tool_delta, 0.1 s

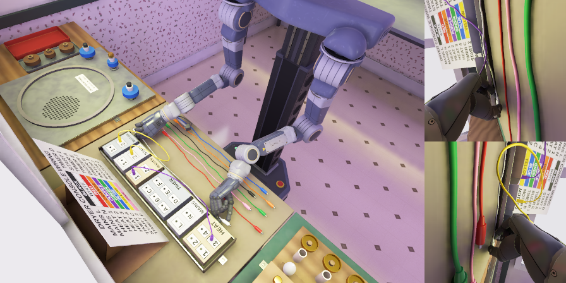R -251 909 763, -78 57 26, -33 -3 -94, 7, tips 14 31 124, 15 64 125, 6 44 74, -10 40 66, -21 39 59. L 98 909 394, 17 57 -80, 97 4 24, 7, tips 14 -31 124, 15 -63 126, 7 -44 75, -10 -40 66, -21 -39 59. Base. Camera 920, 5 78 63, 100 -7 0

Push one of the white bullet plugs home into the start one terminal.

R502497499503500502501t501499500i500501500m500500499r500500500l500500500 L502502499497500498501t501500500i500500500m500500500r500500500l501500500 B500500500
